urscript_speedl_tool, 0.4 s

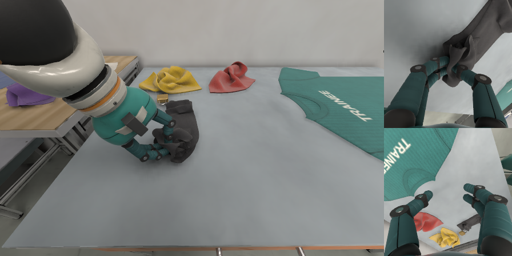R 345 45 237, -1 100 0, -53 -1 -85, 60, tips 0 -39 146, 12 38 147, -12 38 147. L -64 220 179, 29 93 25, 67 -38 64, 1, tips 0 13 145, 12 -6 147, -12 -5 147. Base. Head -3 43. Camera 404, 0 68 73, 100 0 0

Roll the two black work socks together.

speedl(in_tool([0.000, 0.000, 0.000, 0.00, 0.00, 0.00]), a=5) # right
rq_move(133) # right
set_thumb([0.000, 0.000, 0.000]) # right
set_index([0.000, 0.000, 0.000]) # right
set_middle([0.000, 0.000, 0.000]) # right
speedl(in_tool([0.003, 0.031, -0.027, 0.45, 0.04, -0.14]), a=5) # left
rq_move(255) # left
set_thumb([0.000, 0.000, 0.000]) # left
set_index([0.000, 0.000, 0.000]) # left
set_middle([0.000, 0.000, 0.000]) # left
set_base([0.000, 0.000, 0.000])
set_head([0.00, 0.00])
